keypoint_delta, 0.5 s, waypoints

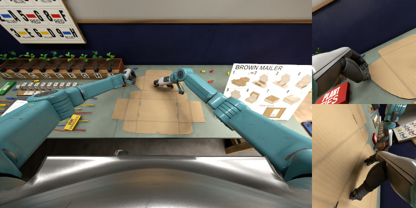R 55 553 506, 5 91 42, -99 -1 16, 96, tips 14 -13 121, 21 108 123, 4 106 125. L -159 545 573, 31 89 34, 9 33 -94, 20, tips 12 -30 124, 21 -65 125, 4 -65 125. Base. Head 0 57. Camera 566, 0 84 54, 100 0 0

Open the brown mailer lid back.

R503512499489504500500500497t506505501i501505497m500500500 L465523498574461503559463510t510503501i500500500m500500500 B500500500
